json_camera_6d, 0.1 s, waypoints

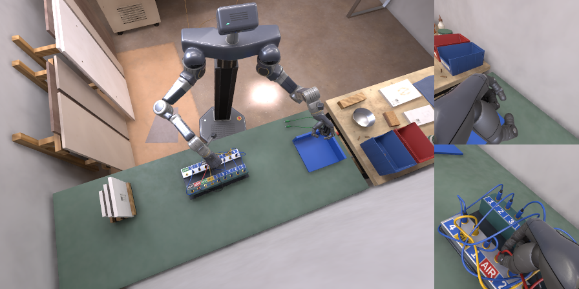R 6 102 1224, 15 19 97, 69 69 -24, 0, tips 16 37 125, 16 56 126, 6 44 72, -10 40 64, -21 39 58. L 542 -28 1040, -18 92 34, -98 -21 6, 14, tips 17 -26 107, 18 -68 108, 7 -44 74, -10 -40 66, -22 -39 60. Base. Camera 2131, 1 -35 -94
{"right": {"position": [0.006, 0.102, 1.224], "rotation": [0.711, -0.702, 0.030, 0.687, 0.685, -0.242], "gripper": 0.000, "thumb": [0.016, 0.037, 0.125], "index": [0.016, 0.056, 0.126], "middle": [0.006, 0.044, 0.072], "ring": [-0.010, 0.040, 0.064], "little": [-0.021, 0.039, 0.058]}, "left": {"position": [0.542, -0.028, 1.040], "rotation": [-0.130, 0.324, -0.937, -0.976, -0.209, 0.064], "gripper": 0.014, "thumb": [0.017, -0.026, 0.107], "index": [0.018, -0.068, 0.108], "middle": [0.007, -0.044, 0.074], "ring": [-0.010, -0.040, 0.066], "little": [-0.022, -0.039, 0.060]}, "base": [0.000, 0.000, 0.000]}

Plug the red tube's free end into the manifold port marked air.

{"right": {"position": [0.006, 0.102, 1.227], "rotation": [0.714, -0.700, 0.028, 0.684, 0.689, -0.240], "gripper": 0.001, "thumb": [0.015, 0.033, 0.124], "index": [0.015, 0.060, 0.125], "middle": [0.006, 0.044, 0.073], "ring": [-0.010, 0.040, 0.065], "little": [-0.021, 0.039, 0.059]}, "left": {"position": [0.543, -0.028, 1.040], "rotation": [-0.136, 0.318, -0.938, -0.975, -0.211, 0.070], "gripper": 0.015, "thumb": [0.018, -0.026, 0.106], "index": [0.018, -0.068, 0.108], "middle": [0.007, -0.044, 0.074], "ring": [-0.010, -0.040, 0.066], "little": [-0.022, -0.040, 0.059]}, "base": [0.000, -0.001, 0.000]}
